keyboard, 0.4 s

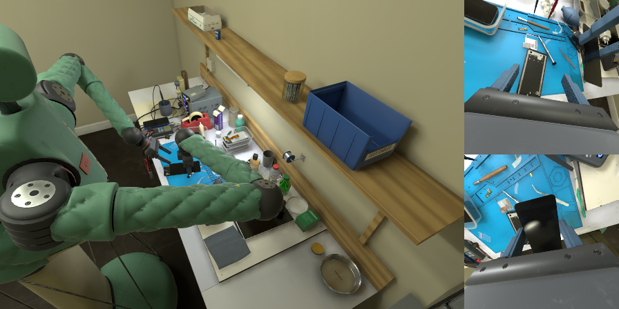R -207 924 868, -6 99 13, 18 14 -97, 67. L -326 947 959, 74 68 0, 18 -19 -96, 86. Camera 1043, 0 70 72, 100 -1 0

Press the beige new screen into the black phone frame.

R> a7 f19 s7 k6 e1 l2 x10 L> a12 f36 s7 i9 e1 j3
